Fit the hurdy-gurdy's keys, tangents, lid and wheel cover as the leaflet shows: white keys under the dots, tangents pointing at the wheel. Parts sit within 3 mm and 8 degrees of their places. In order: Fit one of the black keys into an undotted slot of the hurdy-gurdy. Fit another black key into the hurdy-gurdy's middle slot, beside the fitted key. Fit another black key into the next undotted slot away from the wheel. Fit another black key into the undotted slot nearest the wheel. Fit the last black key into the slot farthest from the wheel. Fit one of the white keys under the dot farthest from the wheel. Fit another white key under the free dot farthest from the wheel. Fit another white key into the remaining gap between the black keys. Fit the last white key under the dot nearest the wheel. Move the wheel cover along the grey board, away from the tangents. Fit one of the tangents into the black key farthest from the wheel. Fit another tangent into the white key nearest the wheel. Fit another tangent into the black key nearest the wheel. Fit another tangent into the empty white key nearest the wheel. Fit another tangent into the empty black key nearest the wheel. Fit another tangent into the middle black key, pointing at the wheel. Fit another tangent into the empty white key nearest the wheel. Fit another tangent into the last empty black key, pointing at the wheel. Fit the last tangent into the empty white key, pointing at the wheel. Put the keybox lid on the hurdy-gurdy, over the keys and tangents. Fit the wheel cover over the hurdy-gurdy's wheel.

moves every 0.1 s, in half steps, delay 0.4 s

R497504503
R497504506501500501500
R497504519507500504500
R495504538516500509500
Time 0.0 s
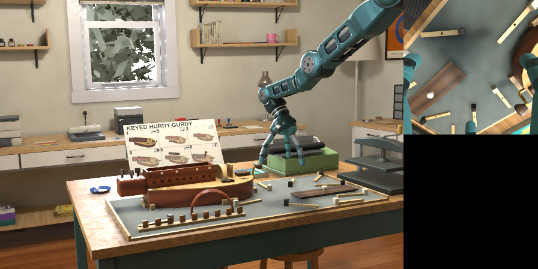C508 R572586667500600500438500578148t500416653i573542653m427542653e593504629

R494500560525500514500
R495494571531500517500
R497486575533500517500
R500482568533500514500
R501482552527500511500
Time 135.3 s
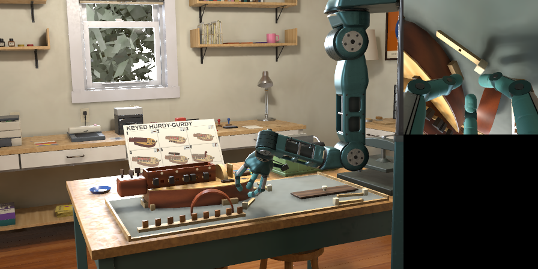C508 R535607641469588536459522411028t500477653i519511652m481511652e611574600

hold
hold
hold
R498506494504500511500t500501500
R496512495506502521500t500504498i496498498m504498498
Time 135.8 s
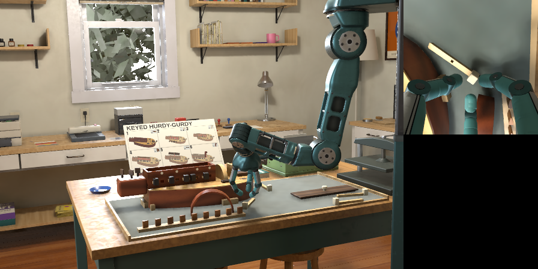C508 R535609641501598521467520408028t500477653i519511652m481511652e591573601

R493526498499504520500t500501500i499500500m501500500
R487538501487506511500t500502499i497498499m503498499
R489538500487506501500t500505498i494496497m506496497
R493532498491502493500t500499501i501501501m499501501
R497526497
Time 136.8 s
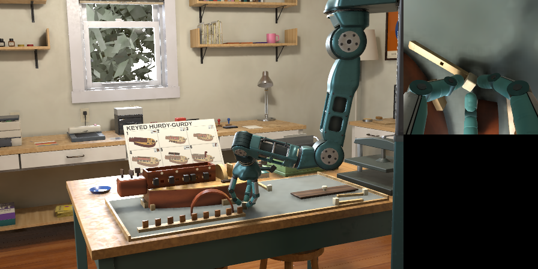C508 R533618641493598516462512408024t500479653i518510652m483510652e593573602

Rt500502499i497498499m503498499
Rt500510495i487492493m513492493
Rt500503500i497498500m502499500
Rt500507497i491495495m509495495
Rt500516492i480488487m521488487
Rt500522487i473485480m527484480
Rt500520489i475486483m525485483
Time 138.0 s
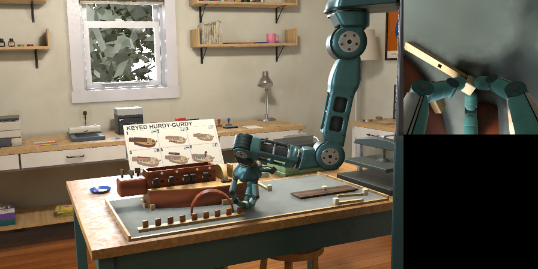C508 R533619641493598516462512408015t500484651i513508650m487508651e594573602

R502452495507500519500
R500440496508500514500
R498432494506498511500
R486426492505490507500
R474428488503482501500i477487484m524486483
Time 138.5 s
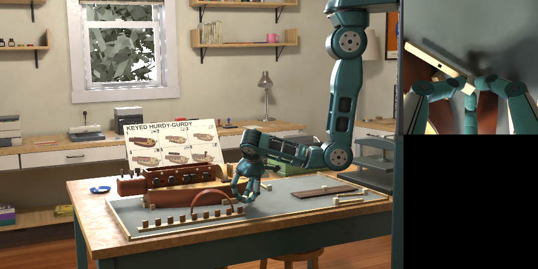C508 R533613641479595522460512409015t500484651i513508651m487508651e600574601

R458440484502476499500
R443456479503474497500
R424474475501468491500
R408488471499462485500
R393494466499456481500
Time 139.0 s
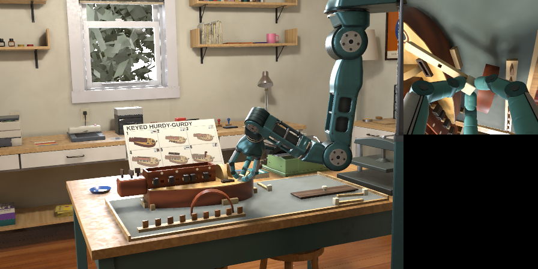C508 R529593640470593523468513406015t500484651i513508650m487508651e599574601

R385496462498452479500
R383498463497454482500
R386498464499458485500
R400498468499468492500
R415500474499480496500
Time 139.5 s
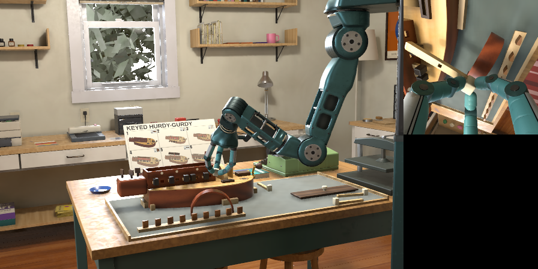C508 R506587633475596514503515401015t500484651i513508650m487508651e579570600

R428504485
R436508495499498498500
R456510504499500496500
R476510511498500494500
R490508508
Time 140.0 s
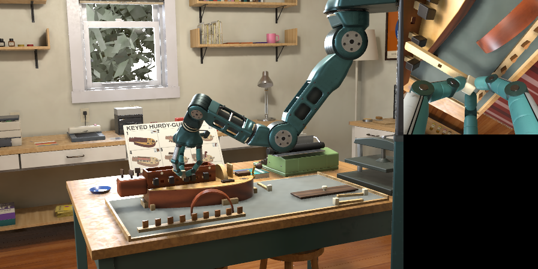C508 R480586625483598507534513407015t500484651i513508650m487508651e556558599

hold
hold
hold
hold
hold
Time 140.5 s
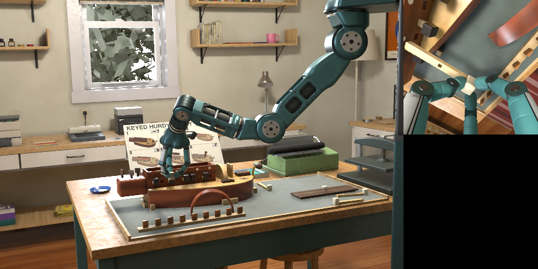C508 R472588627486599506535511407015t500484651i513508650m487508651e548551600

R497504499
hold
R497504499
hold
hold
R499526496503500497500
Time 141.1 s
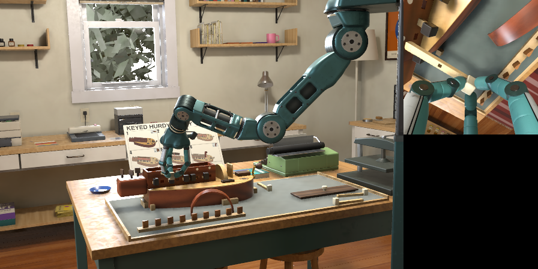C508 R472588627486599506535511407015t500484651i513508650m487508651e548551600

R497548497506500493500
R494550502506500493500
R492538507
R494524507502500499500
hold
hold
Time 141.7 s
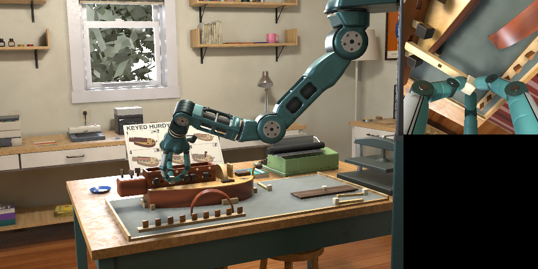C508 R472593627488599508535512407015t500484651i513508650m487508651e548551599

R499502498
hold
hold
R496504500
R494504502499500498500
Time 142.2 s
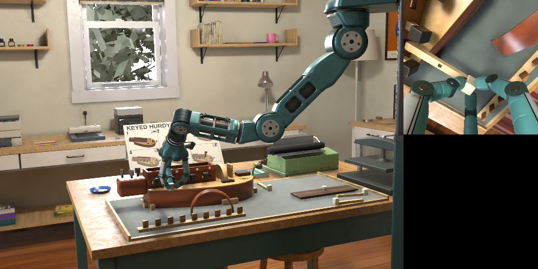C508 R471598628490599510535513407015t500484651i513508650m487508651e547550600

R493502505
R494502507
R494504507
R494504507
hold
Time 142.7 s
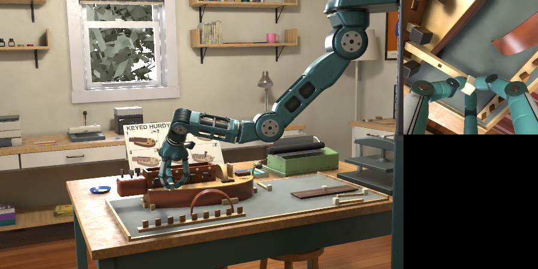C508 R471598629490599510536513407015t500484651i513508650m487508651e547550600

R498502501
hold
R497504497500500500500
R497504497
R497502499
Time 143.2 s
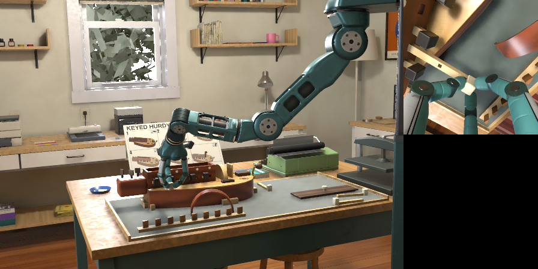C508 R470598631490599510536513407015t500484651i513508650m487508651e546549601

R493502509
R488504524500502500500
R482504537t500520489i477487485m523485484
R481504546
R480502544
R484502536
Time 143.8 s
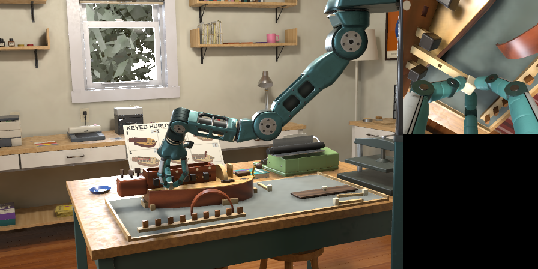C508 R470598633490599510536513407015t500484651i513508650m487508651e546549602

R488502524m523486484
R490504519m523486484
Rm523486484
R496502501m523486485
hold
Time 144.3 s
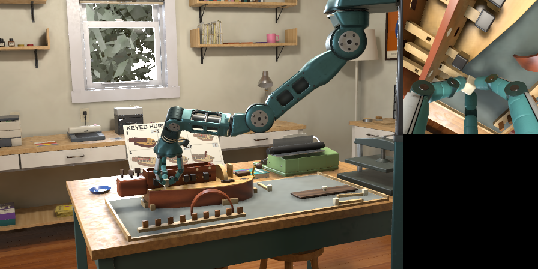C508 R466598643490599509535512407015t500484651i513508651m487508651e541544607

hold
Rt500515492i483490490m518489489
Rt500505498i494496497m506496497
R499502496t500499500i501500500m499500500
R498488494502500499500
R500474489506500500500
R505478474512500504500
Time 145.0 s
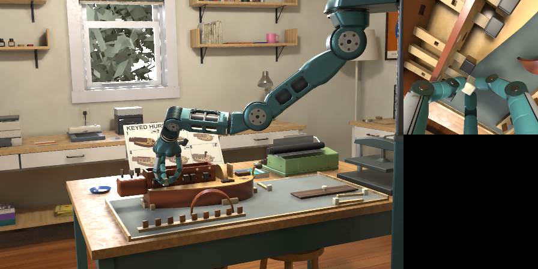C508 R465598646490599510535513407015t500484651i514508651m486508651e540542609

R511494457519500506500i501500500m499500500
R516506451519500504500t500499501i502501501m498501501
R511514457514500503500t500498501
R503524480t500498501i502501501m498501501
R494532502
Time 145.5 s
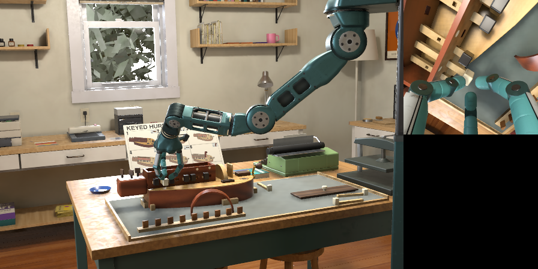C508 R466593643488598516535519408018t500482651i515508651m485508651e542545606

R490524519
R489510521
R489504517
R491504510
R495504504
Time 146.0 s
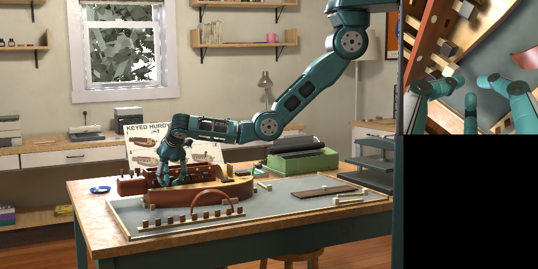C508 R468597637486596524535528410022t500481652i517510652m483510652e546549601

hold
hold
hold
R500492494501502504500t500497500i503502500m497502500
R501478491502502506500
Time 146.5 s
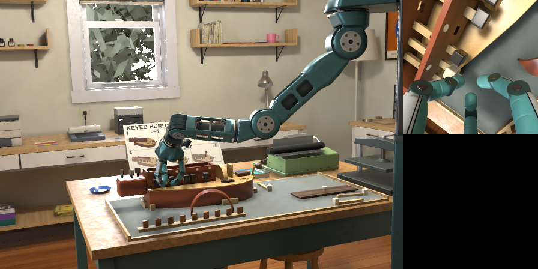C508 R467598642486596524535527410022t500480652i517510652m483510652e544548603

R503460492501500504500
R506448500
R523448510
R543456524
R566468539
R584478547
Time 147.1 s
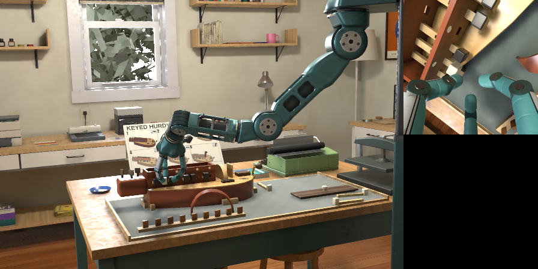C508 R467593641483595525533529410028t500478652i520511652m480511652e546550602

R600488556502500499500
R606494560
R609498561503500501500
R609500561
R611502561505502502500
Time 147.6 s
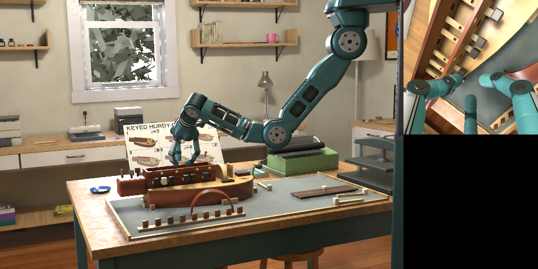C508 R481581649483595525534529410029t500478652i520512652m480512652e556557606

R610502559507502506500
R610502559511502511500
R610502559514504514500
R609504557518506514500
R606506554523506517500
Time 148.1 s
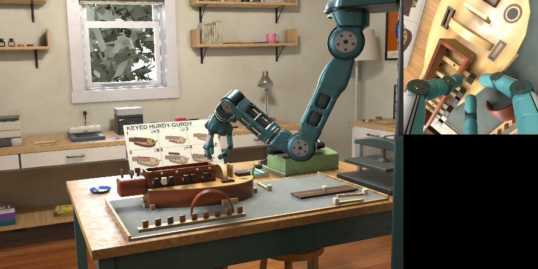C508 R511580667481594527533532411029t500478652i520512652m480512652e577568610

R600514550525506516500
R592522544526506512500
R576530537521506505500
R559540531513506501500
R538546520
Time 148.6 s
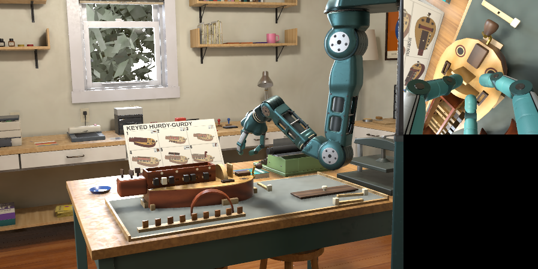C508 R541580684470587540525548416029t500478652i520512652m480512652e603574603

R521550509499504496500
R506554504485504489500
R499558503469502482500
R496564501459500477500
R496568500457500478500
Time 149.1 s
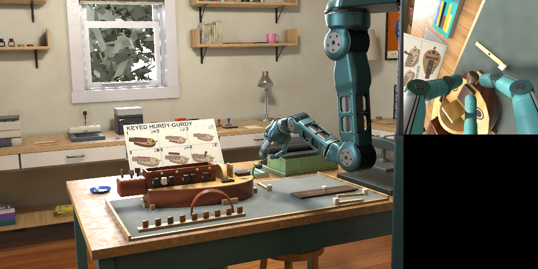C508 R561588695467578554519561423029t500478652i520512652m480512652e612573590

R495556498465500481500
R497536497475500486500
R496518495
R498506494497502497500
hold
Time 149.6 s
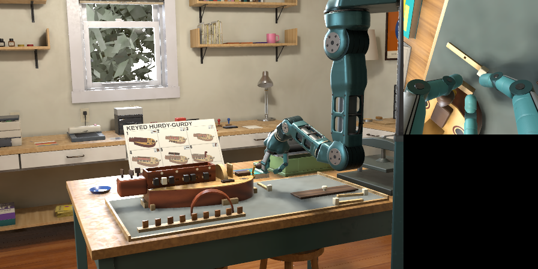C508 R563604697481593531525535410029t500478652i520512652m480512652e606574601

R498502494500500500500
hold
R497502497
R497502497503500501500i499499500m501500500
R498504494511500506500t500503499i496498499m504498499
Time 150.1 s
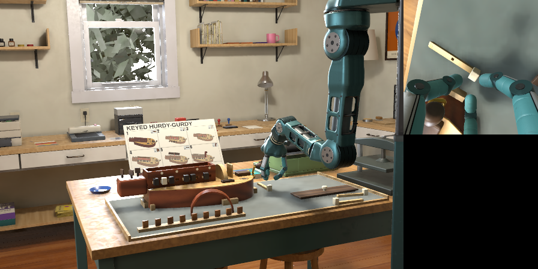C508 R563609697488597520526523406029t500478652i520512652m480512652e603574606

R499508492521500511500t500501500i499500500m501500500
R498510490527500513500t500503500i497498499m503498499
R496512489527500513500t500499501i501501501m499501501
R492528490516500509500
R491542493
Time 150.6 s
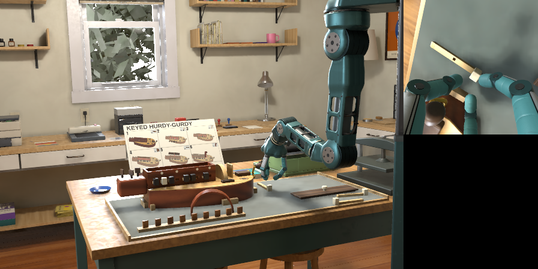C508 R563609697485596523526526407027t500478652i519511652m481511652e604574604

R495536498490500495500
R497522499479500489500
R496512500473500485500
R495510498473500485500
R497510497483500489500
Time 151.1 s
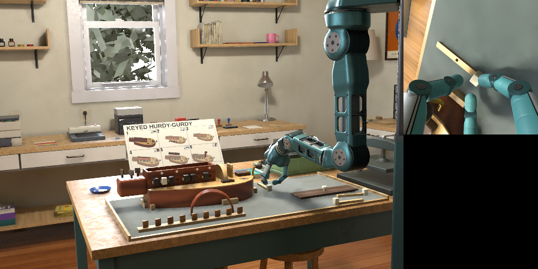C508 R562615697477589539524544413026t500479652i519511652m481511653e609574595

R498514494
R498512494
hold
R498502494
Rt500503500i497498500m503498500
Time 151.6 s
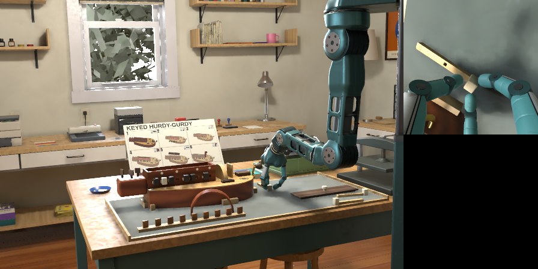C508 R563618697486597521527524407027t500478653i519511653m481511653e604574605

Rt500503499i496498499m504498499
Rt500511495i486492493m514492493
Rt500502500i499499500m501499500
Rt500508497i490494495m511494495
Rt500516492i479488487m521488487
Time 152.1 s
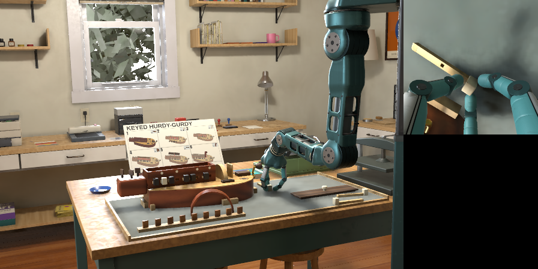C508 R563620697487597520527523406024t500480653i518510653m482510653e604574605

Rt500521488i474485481m526485481
Rt500518490i477487484m524486484
Rt500516491i478488485m522487485
Rt500516492i479488486m522488486
hold
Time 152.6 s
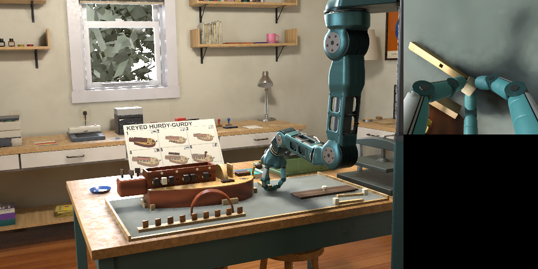C508 R563620697487597520527523406015t500484651i514508651m486508651e604574605

hold
hold
Rt500515492i479488487m521488486
R498500494i480489487
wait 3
R504490481511500506500
R508476471522500513500
R509464462532500516500
R509454462535500519500
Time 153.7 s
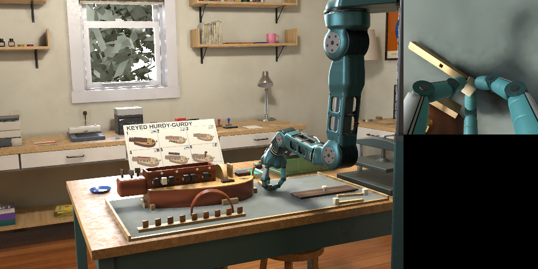C508 R563620697487597520527523406015t500484651i514508651m486508651e604574605

R507448467527500513500
R503444475514502508500
R495432476
R485420472
R461424464496498500500
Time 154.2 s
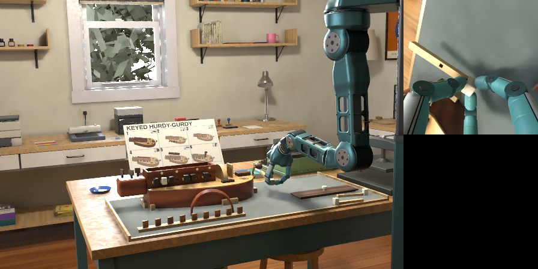C508 R565612692476589539524544414015t500484651i514508651m486508651e612573590

R435434454490498502500
R413448445484498498500
R396456441478498493500
R387460440476496488500
R382464438475496486500
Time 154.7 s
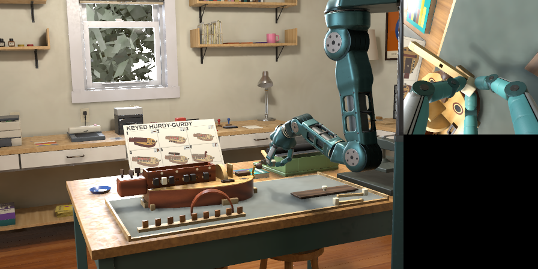C508 R564592686473586544522550416015t500484651i514508651m486508651e615572587

R383474433480496486500
R385484428484496487500
R392496419488496490500
R396508411492496495500
R401522409495496498500i480490488m521489487
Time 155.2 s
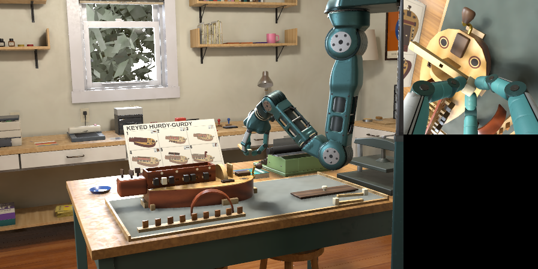C508 R538579671478593528526533409015t500484651i514508651m486508651e597573606

R405530408i480490488m521489487
R407534409497498499500i480490488m521489487
R412534414496498500500i480490488m521489487
R423532433i480490488m521489487
R437530451498498501500i480490488m521489487
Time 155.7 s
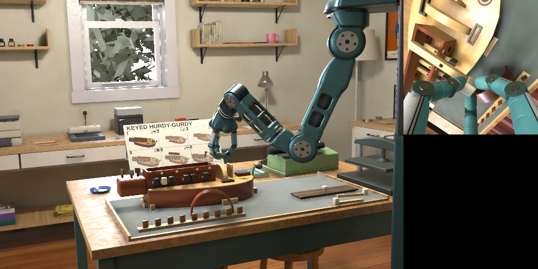C508 R510579650484597519531523408015t500484651i514508651m486508651e574567606

R456524480499498496500i480490488m521489487
R475518503498500494500i480490488m521489487
R488510509i480490488m521489487
R497506503499500498500t500514493i480490488m521489487
Ri480490488m521489487
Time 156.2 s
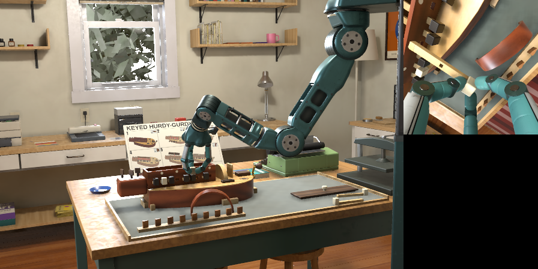C508 R488586630485597517533521408015t500484651i514508651m486508651e561561599

Ri480490488m521489487
Ri480490488m521489487
Ri480490488m521489487
Ri480490488m521489487
R499504498i480490488m521489487
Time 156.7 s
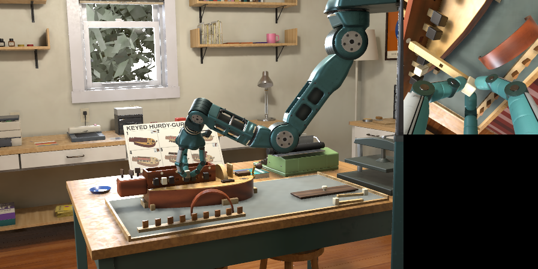C508 R485589632488598516534519408015t500484651i514508651m486508651e558559600

Ri480490488m521489487
Ri480491488m521489487
Ri480491488m521489487
Ri480491488m521489487
R497516497i480491488m521489487
R497538497501496497500i480491488m521489487
R496548501i480491488m521490487
R495544508501496497500i480491488m521490487
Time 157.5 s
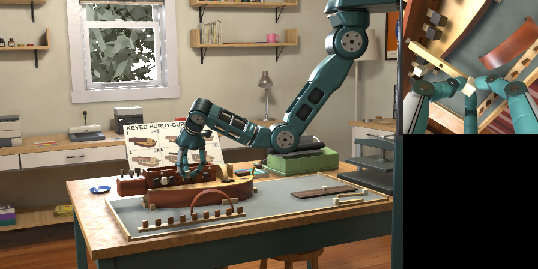C508 R485589632488598516534519408015t500484651i514508651m486508651e558559600

R495532508i480491488m521490487
Ri480491488m521490487
Ri480491488m521490487
R499504498i480491488m521490487
R499504498i480491488m521490487
